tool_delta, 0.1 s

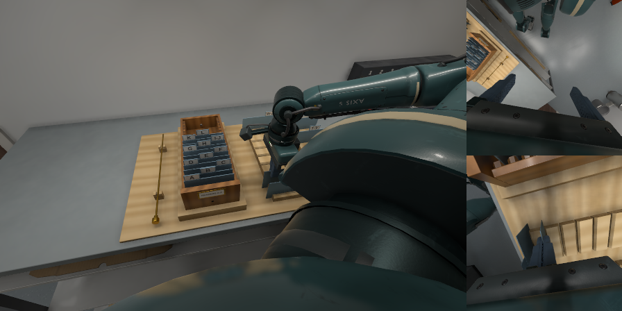R 113 421 365, 0 100 0, -19 0 98, 1. L -318 -15 -8, 0 100 0, -69 0 -72, 110. Base. Head -46 44. Camera 497, 0 70 72, 100 0 0

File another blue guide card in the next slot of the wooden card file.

R500500482500500500499 L500500500 B500500500
